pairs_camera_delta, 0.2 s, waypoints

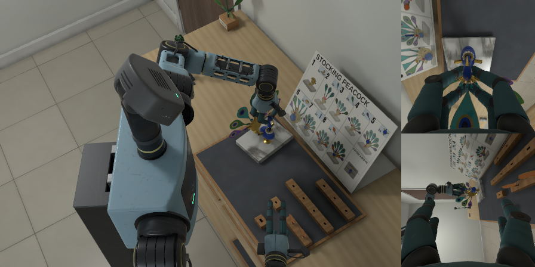R 228 253 1619, 15 -66 74, 17 76 63, 112, tips 19 -66 131, 19 66 131, -19 66 131, -19 -66 131. L 223 -59 1926, 6 52 85, -79 55 -27, 3, tips 19 9 131, 19 -11 131, -19 -6 130, -19 7 130. Base. Camera 1669, -14 -61 -78

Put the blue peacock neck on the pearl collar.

R: position x=-1 y=+0 z=+0 index index_x=+0 index_y=+0 index_z=+0 middle middle_x=+0 middle_y=+0 middle_z=+0 ring ring_x=+0 ring_y=+0 ring_z=+0 | L: position x=+1 y=+6 z=+9 grip=-3 thumb thumb_x=+0 thumb_y=-2 thumb_z=-1 index index_x=+0 index_y=+2 index_z=-1 middle middle_x=+0 middle_y=-1 middle_z=-1 ring ring_x=+0 ring_y=+0 ring_z=+1 | base forward=+0 left=+0 turn_left=+0.0
